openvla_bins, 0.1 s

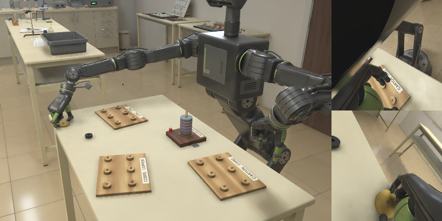R -445 65 1397, 0 92 40, -45 36 -82, 29, tips 16 16 108, 16 77 107, 6 44 64, -10 41 57, -22 40 52. L 300 120 924, 0 92 39, 13 39 -91, 55, tips 15 -12 124, 24 -81 125, 7 -82 126, -9 -40 66, -21 -39 59. Base. Camera 605, 0 -92 -39

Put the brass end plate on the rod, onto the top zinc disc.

128 126 127 128 128 128 39 128 128 128 128 128 128 128 128 128 128 128 128 128 128 128 128 128 128 128 128 128 147 128 128 128 128 128 128 128 128 128 128 128 128 128 128 128 128 128 128
